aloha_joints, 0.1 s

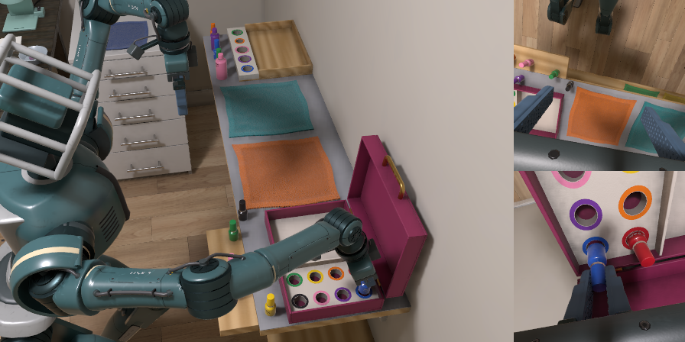R joints 110 25 -122 60 -74 60 -149, 676 -222 881, 38 0 -92, 0 100 0, 16. L joints 158 35 -112 96 -35 105 -122, 317 154 1156, 0 0 -100, 0 100 0, 110. Torso joints 250. Base. Camera 318 -872 1910, 12 70 -70, 99 -17 -1
[2.753, 0.606, -1.952, 1.676, -0.603, 1.839, -2.125, 1.00, 1.923, 0.434, -2.132, 1.047, -1.287, 1.056, -2.596, 0.15, 0.250, 0.000, 0.000, 0.000]

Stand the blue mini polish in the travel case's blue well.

[2.753, 0.606, -1.952, 1.677, -0.603, 1.839, -2.125, 1.00, 1.913, 0.435, -2.134, 1.051, -1.294, 1.044, -2.590, 0.09, 0.250, 0.000, 0.000, 0.000]
